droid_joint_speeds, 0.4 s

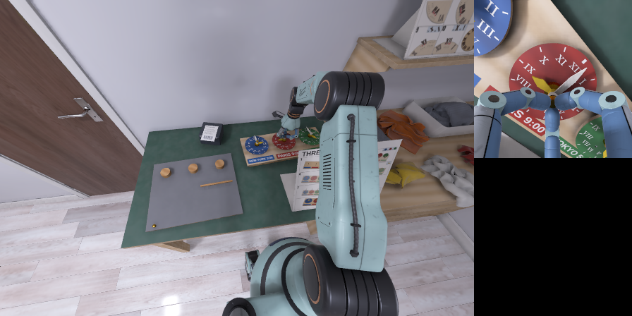R joints 13 51 74 2 50 56, 592 -139 77, 0 1 -100, 35 -94 -1, 8, tips 0 -12 132, 10 6 132, -11 5 132. Torso joints 313. Base. Head -7 56. Camera 40 201 734, 56 -7 -83, -13 -99 0

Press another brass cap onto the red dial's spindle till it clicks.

[0.00, 0.04, -0.01, 0.00, -0.02, 0.00, 1.00, 0.000, 0.003, 0.000, -0.002, 0.000, -0.003, 0.000, 0.000, 0.000, 0.000, 0.000, 0.000, 0.000, 0.00, 0.00]
